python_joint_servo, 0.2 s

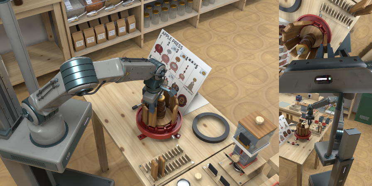R joints 25 40 68 112 -44 59 -105, 476 192 1004, 0 0 -100, -22 -98 0, 11. Torso joints 550. Base. Camera 647 -653 1936, -19 69 -70, 97 26 0
arm.servo_j([0.441, 0.701, 1.185, 1.947, -0.768, 1.034, -1.825])
arm.gripper.move(0.011)
torso.move(0.550)
base.move(0.000, 0.000, 0.000)

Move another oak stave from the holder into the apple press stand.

arm.servo_j([0.427, 0.713, 1.166, 1.953, -0.784, 1.018, -1.813])
arm.gripper.move(0.000)
